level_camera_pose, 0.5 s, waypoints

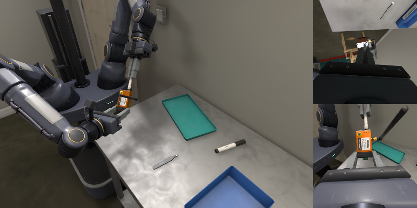R -140 484 539, 45 24 86, 89 -15 -42, 44. L -99 392 632, -22 70 -68, 73 -35 -59, 8. Camera 643, -1 65 76, 100 2 0
R465621385545524586589485458044 L475598408478570432573465441008

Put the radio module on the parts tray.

R465621385544526586590485458035 L475598408478570432473429435000
